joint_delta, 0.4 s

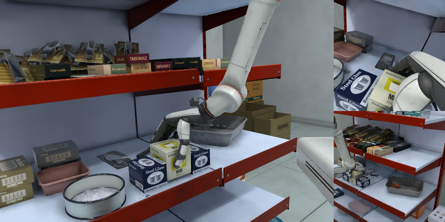R joints -55 32 126 -11 -36 47, 336 548 82, -15 40 -91, 69 70 19, 102, tips 21 4 177, 30 135 181, 6 120 178, -17 125 172, -39 129 154. Torso joints 504. Camera -472 402 390, 97 16 -19, 15 -99 -5

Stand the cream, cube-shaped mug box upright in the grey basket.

R507490503474503508485t498516501i500499500m500489499r500500500l501498501
